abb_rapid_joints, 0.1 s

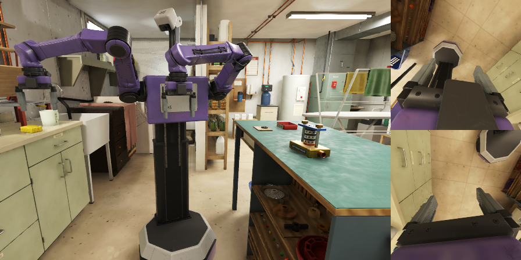R joints 130 0 -97 113 -159 96 39, 188 -596 219, 0 0 -100, 0 100 0, 94. L joints 125 4 75 88 97 98 -134, 417 -81 198, 0 0 -100, 0 -100 0, 94. Torso joints 742. Base. Camera 1148 -275 307, -92 33 -22, 33 94 0
T_ROB_R: MoveAbsJ [129.9,0.1,-96.6,112.7,-158.5,96.3,39.0], vmax, fine, tool0;
T_ROB_R: g_MoveTo 94.0;
T_ROB_L: MoveAbsJ [125.4,4.1,74.8,87.6,96.5,97.7,-133.9], vmax, fine, tool0;
T_ROB_L: g_MoveTo 94.0;
Set_torso [741.7];
Set_base [0.0,0.0,0.0];

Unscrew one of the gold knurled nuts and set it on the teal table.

T_ROB_R: MoveAbsJ [130.0,0.0,-96.7,112.9,-158.5,96.3,38.9], vmax, fine, tool0;
T_ROB_L: MoveAbsJ [125.5,4.3,74.9,88.0,96.5,97.6,-133.7], vmax, fine, tool0;
Set_base [42.1,2.4,7.2];
